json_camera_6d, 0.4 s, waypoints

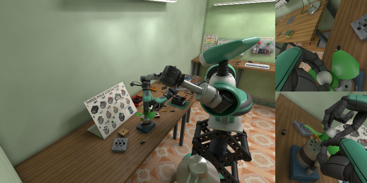R 143 161 1175, -33 91 24, -81 -15 -57, 0, tips 33 78 94, 29 110 122, 5 40 64, -10 37 59, -22 37 54. L 59 130 1100, 4 89 45, -8 -44 89, 23, tips 15 -27 125, 24 -65 126, 6 -66 125, -9 -40 60, -21 -40 55. Base. Camera 1578, -4 -90 -44
{"right": {"position": [0.143, 0.161, 1.175], "rotation": [0.480, 0.381, -0.790, -0.811, -0.151, -0.566], "gripper": 0.000, "thumb": [0.033, 0.078, 0.094], "index": [0.029, 0.110, 0.122], "middle": [0.005, 0.040, 0.064], "ring": [-0.010, 0.037, 0.059], "little": [-0.022, 0.037, 0.054]}, "left": {"position": [0.059, 0.130, 1.100], "rotation": [-0.996, 0.070, -0.050, -0.076, -0.443, 0.893], "gripper": 0.023, "thumb": [0.015, -0.027, 0.125], "index": [0.024, -0.065, 0.126], "middle": [0.006, -0.066, 0.125], "ring": [-0.009, -0.040, 0.060], "little": [-0.021, -0.040, 0.055]}, "base": [0.000, 0.000, 0.000]}

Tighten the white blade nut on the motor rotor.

{"right": {"position": [0.145, 0.161, 1.175], "rotation": [0.480, 0.381, -0.790, -0.811, -0.151, -0.566], "gripper": 0.000, "thumb": [0.033, 0.079, 0.093], "index": [0.029, 0.110, 0.121], "middle": [0.005, 0.040, 0.064], "ring": [-0.009, 0.038, 0.059], "little": [-0.022, 0.037, 0.054]}, "left": {"position": [0.060, 0.130, 1.099], "rotation": [-0.686, -0.303, 0.662, 0.727, -0.332, 0.601], "gripper": 0.009, "thumb": [0.017, -0.043, 0.121], "index": [0.023, -0.058, 0.124], "middle": [0.006, -0.061, 0.123], "ring": [-0.010, -0.041, 0.057], "little": [-0.021, -0.041, 0.053]}, "base": [0.000, 0.001, 0.000]}
